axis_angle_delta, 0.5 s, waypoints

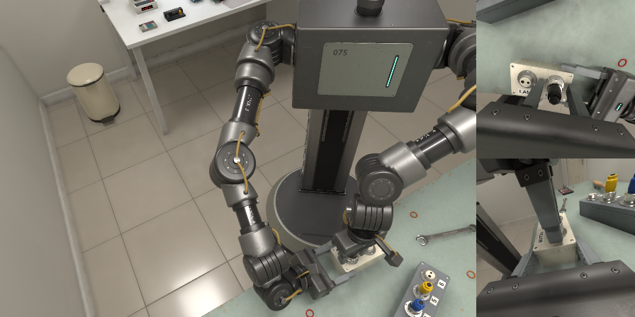R 543 -26 34, -52 81 -26, 84 54 0, 70. L 539 -8 70, 0 0 -100, 50 -87 0, 44. Base. Camera 911 -179 885, -62 -15 -77, -14 99 -8

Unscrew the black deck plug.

right position: 0.0 0.0 -0.2; rotation: -0.45 -0.06 -0.89 0.7; gripper: 6.0
left position: 0.1 0.0 -0.1; gripper: 1.7
